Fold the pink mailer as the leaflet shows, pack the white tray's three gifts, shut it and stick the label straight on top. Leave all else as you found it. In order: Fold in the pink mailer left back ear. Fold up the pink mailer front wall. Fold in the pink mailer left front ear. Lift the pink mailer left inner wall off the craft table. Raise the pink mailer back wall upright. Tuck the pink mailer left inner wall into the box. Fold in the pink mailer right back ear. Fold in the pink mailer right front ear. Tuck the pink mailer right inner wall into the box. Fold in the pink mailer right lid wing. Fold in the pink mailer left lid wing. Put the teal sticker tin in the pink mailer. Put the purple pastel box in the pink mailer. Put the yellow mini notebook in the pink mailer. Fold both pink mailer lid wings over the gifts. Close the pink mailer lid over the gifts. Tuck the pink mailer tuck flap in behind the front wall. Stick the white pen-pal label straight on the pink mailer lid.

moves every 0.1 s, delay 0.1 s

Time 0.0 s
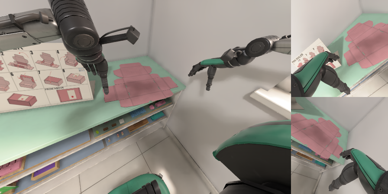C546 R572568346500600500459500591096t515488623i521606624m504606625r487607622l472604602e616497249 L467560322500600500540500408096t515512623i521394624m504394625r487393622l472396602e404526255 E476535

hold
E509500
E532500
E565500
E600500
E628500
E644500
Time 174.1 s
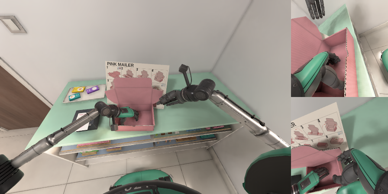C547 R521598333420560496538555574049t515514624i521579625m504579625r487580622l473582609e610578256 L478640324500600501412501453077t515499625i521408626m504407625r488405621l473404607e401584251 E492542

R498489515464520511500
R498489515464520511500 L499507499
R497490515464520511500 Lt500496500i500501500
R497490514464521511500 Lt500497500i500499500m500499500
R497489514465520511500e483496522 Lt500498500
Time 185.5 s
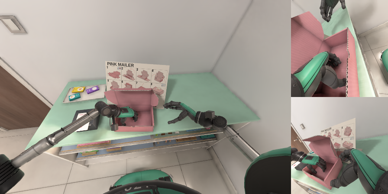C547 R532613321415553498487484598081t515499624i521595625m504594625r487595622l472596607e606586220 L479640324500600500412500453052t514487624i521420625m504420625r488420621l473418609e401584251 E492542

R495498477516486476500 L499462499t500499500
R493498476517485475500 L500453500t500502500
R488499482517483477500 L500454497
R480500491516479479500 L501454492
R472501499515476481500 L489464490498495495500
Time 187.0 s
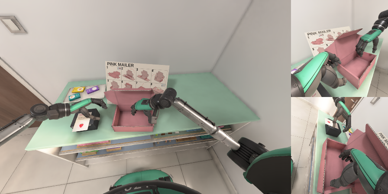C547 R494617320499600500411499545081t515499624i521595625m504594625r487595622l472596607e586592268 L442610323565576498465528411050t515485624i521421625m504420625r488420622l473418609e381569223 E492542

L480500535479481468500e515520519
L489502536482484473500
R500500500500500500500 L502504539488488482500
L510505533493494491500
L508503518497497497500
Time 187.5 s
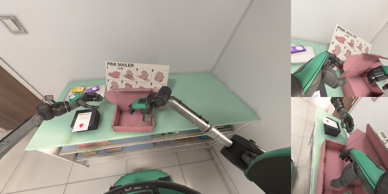C547 R493617321500600500411500546081t515499624i521595625m504594625r487595622l472596607e583593270 L435610341593537502500506400050t515485624i521421625m504420625r488420622l473418609e389579233 E492542

hold
hold
hold
hold
hold
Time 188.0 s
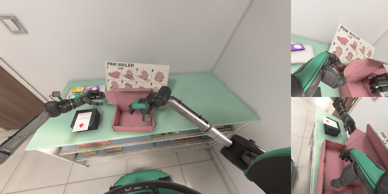C547 R493617321501600500411501546081t515499624i521595625m504594625r487595622l472596607e583593270 L437610345594534504503503400050t515485624i521421625m504420625r488420622l473418609e391580237 E492542

R499518503 L506500497
R498535505500499500500 L512499494
R498546503 L515500492500499500500
R499544502 L514500493
R500538501 L509500495
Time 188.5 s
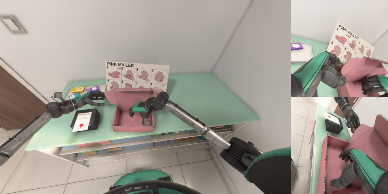C547 R492628322501600499411501545081t515499624i521595625m504594625r487595622l472596607e583594267 L441610344594534504504503400050t515485624i521421625m504420625r488420622l473418609e391581235 E492542

R500530500
R500522500
R500516500 L500499499
R501510499 L501500492
Rt500501500m499502501 L500501485
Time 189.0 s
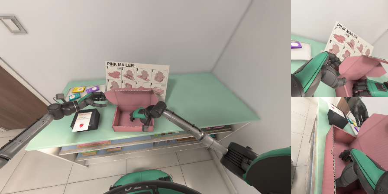C547 R491641323500600501411499545080t515498624i521595625m505593624r487595622l472596607e582596264 L443610342594534505504503400050t515485624i521421625m504420625r488420622l473418609e391581234 E492542

L500502481
Rm499503501 L501501481
L503502482
Rm499504502 L504502484
Rt501502500 L505503486i501503500e495495489
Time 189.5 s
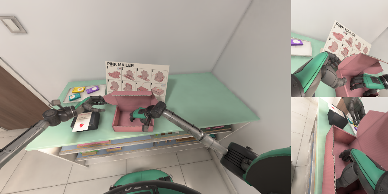C547 R491641323500600501411499545080t515498624i521595625m504593624r487595622l472596607e582596264 L444611334594535505505503400051t515485624i521418625m504420625r488420622l473418609e388579226 E492542

L505502487i501504500
Rt501502501m499505502 L508502488m500501500
L509502490i500505500
Rt501503501m499506502 L511501491i500506500
L512500492
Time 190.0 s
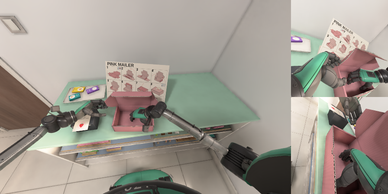C547 R491641323499600501411499545080t515499624i521595625m504593625r487595622l472596607e582596264 L447612327594534505505503400051t515485624i521418626m504420625r488420622l473418609e386577221 E492542

L514500494
Rm499507501 L515500496i500505499
L515500498
L515499500
Rm499507501 L515498503
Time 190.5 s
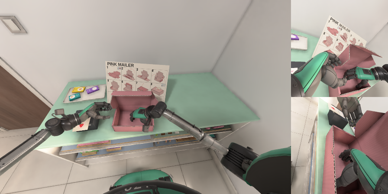C547 R491641323499600501411499545080t515499625i521595625m504593625r487595622l472596607e582596264 L453612324594534505505503400049t515485624i521422625m504421625r488420622l473418609e386577219 E492542

Rm499508501 L514498504
L509499503i500501500
L504500502i500500501
Li500499501
Rm499509501 Li500498501
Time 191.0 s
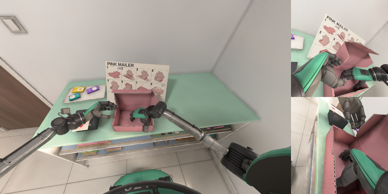C547 R491641323499600501411499545080t515499625i521595625m504593625r487595622l472596607e582596264 L458611325594534505504503400048t515485624i521424625m504421625r488420621l473418609e386578221 E492542

hold
Rt502502500 L495502501t500505500i499493500m500495500r500495500l500496500
L486503501t500506500i499490500m500494500r500494500l500494500
Rm499509501 L474503503i500490499
Rm499509501 L464502506500501500500i500493499
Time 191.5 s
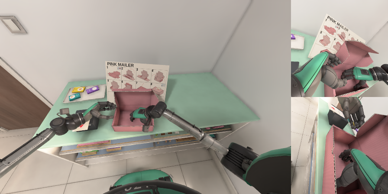C547 R491641323499600501411499545079t515500624i521595625m504594625r487595622l472596607e582596264 L456611325594534505504503400057t515489624i520418626m504417625r488416622l473414609e386578220 E492542

R501500500 L456499507500499502500e494491498
R501483500 L451495507499495504500i500501500e487480495
R500466500t501500500m499508500 L451490509497488510500i501503500e479465493
R500454499t499499500m500497499 L457485514495481516500
R501459497t499498500m501493499 L467484516495480517500i500502500
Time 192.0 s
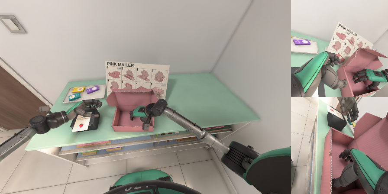C547 R492635322500600500411500545082t516501625i521595625m503602626r487595622l472596607e583595265 L435610327591540511512502401063t515491624i521413625m504415625r488414621l473412609e382571217 E492542

R501471496m501493500 L477487514496484513500
R500482496 L484492510497489510500
R500485495 L486493509498491508500
R499485495 L486493508498492508500
R501485494 L486493508497492508500
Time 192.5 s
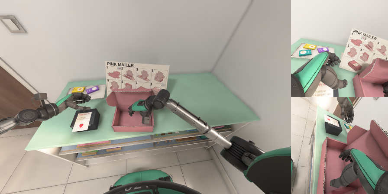C547 R492620320500600500411500545081t516499624i521595625m504595626r487595622l472596607e583593268 L422605334574560529536501407062t515492624i521414625m504415625r488414621l473412609e374549221 E492542

R515487492501498501500 L477491517494490512500e501506504
R534489490501495503500 L466488528491488517500e504517514
R547491490501493504500 L458487535488487521500
R549491490502493505500 L457486538486489523500
R549491492502495505500 L457487539485490523500
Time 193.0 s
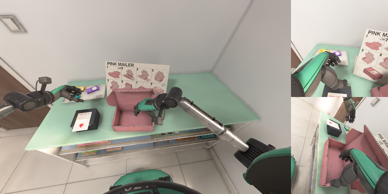C547 R503614316497600502409497541081t516499625i521595625m504594626r487595622l472596607e595589264 L408601345552579532551501414062t515492624i521414625m504415625r488414621l473412609e375552226 E492542

R549492494502498505500e544468468 L458488539485491522500
R549492499501502504500e540465467 L458488539485491522500
R549493502501506504500e536461466 L460489538485491522500
R549492504502509505500e530460466 L473492526489494516500
R547493504502510505500e521470463 L489497511494497508500
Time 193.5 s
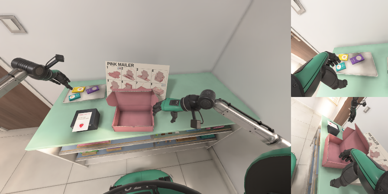C547 R527610315489599506409487540081t516499625i521595625m504594626r487595622l472596607e617573248 L385596364515598514564502423062t515492624i521414625m504415625r488414621l473412609e385558253 E492542

R533495503501507503500e510485474
R515497501
hold
R501501501
L500501501
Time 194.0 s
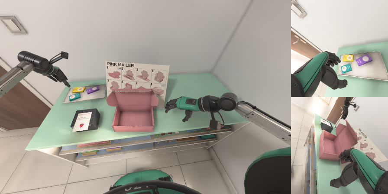C547 R540608316485598509414482548081t516499625i521595625m504594626r487595622l472596607e622565238 L382595367507599510566502425062t515492624i521414625m504415625r488414621l473412609e388557258 E492542

hold
hold
hold
R500499499 L500499499
L501498499
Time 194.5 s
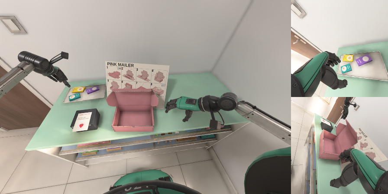C547 R541608316485598509414483548081t516499625i521595625m504594626r487595622l472596607e622565238 L382595367507599510566502425062t515492624i521414625m504415625r488414621l473412609e388557258 E492542

hold
R500500499
hold
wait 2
R501500500 L500500500 B500501499
R502500501 B500503499
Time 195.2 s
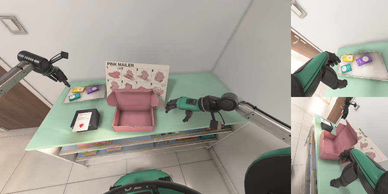C547 R541608316485598509414483548081t516499625i521595625m504594626r487595622l472596607e622565237 L382595366507599510566502425062t515492624i521414625m504415625r488414621l473412609e388557258 E492542

R503500502 B500504498
R503499502500499500500 B500506497
R504499502 B500507495
R505500503500499500500 B499509495
R505500503500499500500 B499510495
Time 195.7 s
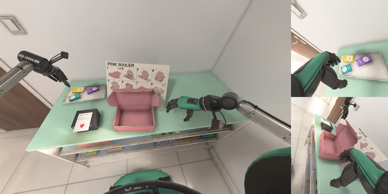C547 R542608317485598508414483547081t516499625i521595625m504594626r487595622l472596607e622565237 L382595366507599510566502425062t515492624i521414625m504415625r488414621l473412609e387557258 E492542

R507499504500498500500 B499512494
R507499504 B500512492
R508500505500499500500 B500513492
R509500505500498500500 B500515492
R510500506500498500500 B499516491
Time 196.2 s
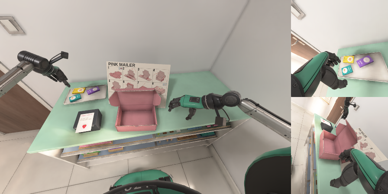C547 R546608319485598508413483545081t516499625i521595625m504594626r487595622l472596607e622565237 L382595366507599510566502425062t515492624i521414625m504415625r488414621l473412609e388557258 E492542

R509499506500498499500 B499516490
R509499506500498500500 B500517490
R510499506500498500500 B500518490
R511500507500498500500 B499518490
R510500507 B499518490
